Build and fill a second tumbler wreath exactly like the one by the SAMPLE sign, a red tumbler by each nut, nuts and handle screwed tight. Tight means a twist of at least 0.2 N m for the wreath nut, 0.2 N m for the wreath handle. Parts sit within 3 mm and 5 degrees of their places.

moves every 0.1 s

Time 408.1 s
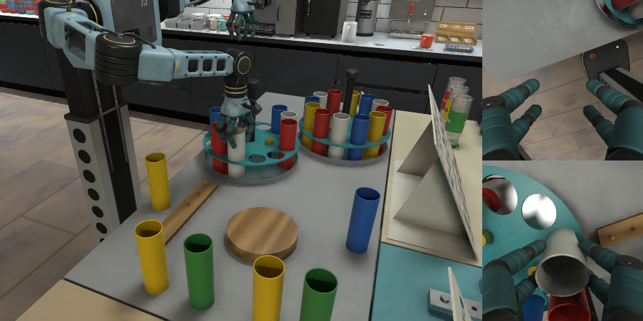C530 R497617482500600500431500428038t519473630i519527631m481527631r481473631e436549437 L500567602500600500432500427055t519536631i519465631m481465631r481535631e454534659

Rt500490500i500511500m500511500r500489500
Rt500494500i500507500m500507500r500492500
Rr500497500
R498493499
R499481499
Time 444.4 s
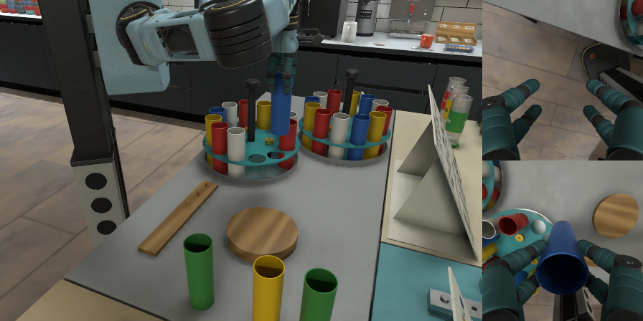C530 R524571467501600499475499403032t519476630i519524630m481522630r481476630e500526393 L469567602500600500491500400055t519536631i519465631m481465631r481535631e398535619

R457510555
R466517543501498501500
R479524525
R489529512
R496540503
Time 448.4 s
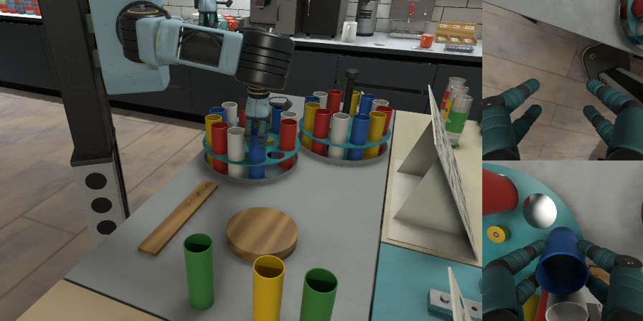C530 R513616480500600500478500402034t519475630i519525630m481523630r481475630e511541406 L469567602500600500491500400055t519536631i519465631m481465631r481535631e398535619

Rt500496500i500504500m500504500r500496500
Rt499491500i500509500m500510500r500491500
Rt499490501i500510501m500512501r500490501
Rt499494501i500507501m500508501r500494501
hold
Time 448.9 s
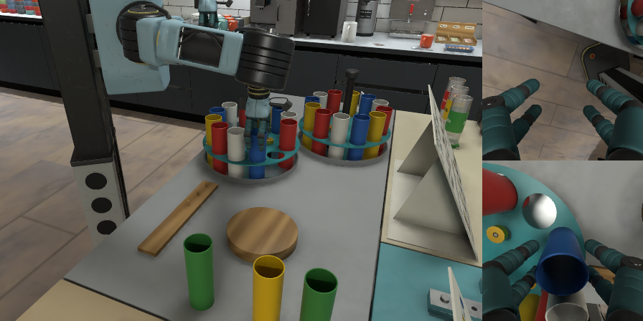C530 R513617480500600500478500402054t518464631i519535631m481534631r481466631e511541407 L469567602500600500491500400055t519536631i519465631m481465631r481535631e398535619

R499493499t500501500e501493502
R499482499e500488499
R499468499e498484498
R500457499
R502455488500499500500
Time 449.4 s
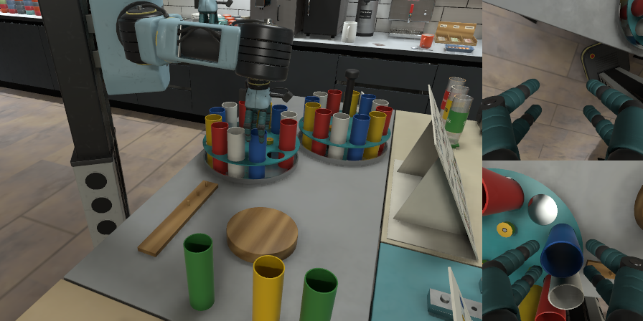C530 R513610480500600500478500402054t518465631i519535631m481535631r481465631e511537405 L469567602500600500491500400055t519536631i519465631m481465631r481535631e398535619

R507459468500496500500
R511470446500494501500
R514482431499492501500
R513493424499492501500
R512499422499492500500
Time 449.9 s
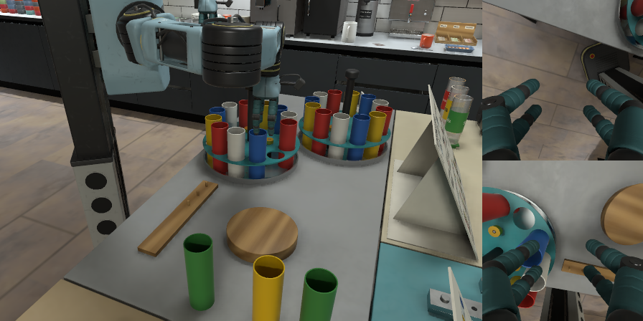C530 R517596464500600501485501401054t518465631i519535631m481535631r481465631e495535387 L469567602500600500491500400055t519536631i519465631m481465631r481535631e398535619

R509501422499493500500
R507502422499493500500
R504503422499493500500
R502503421499493500500e438512484
R500504421498494499500e442512489
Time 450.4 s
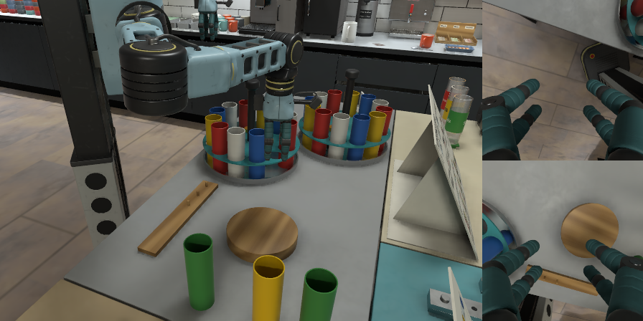C530 R521597432500600501495501400054t518465631i519535631m481535631r481465631e468539374 L469567602500600500491500400055t519536631i519465631m481465631r481535631e398535619

R498504421498494499500e447512494
R496505421498493500500
R494505421499493500500
R491505421499492500500
R489505421499492500500e469505503
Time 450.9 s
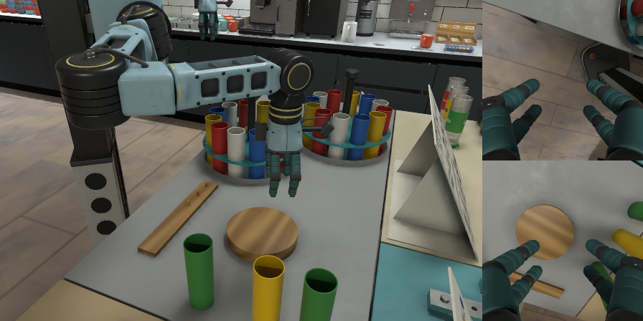C530 R521599397500600501506501400054t518465631i519535631m481535631r481465631e449543372 L469566602500600500491500400055t519536631i519465631m481465631r481535631e398535619

R486505421498492500500e474503503
R484506422498492500500e480503503
R483506426498493500500e483503503
R484505434498493500500
R485504445498494500500
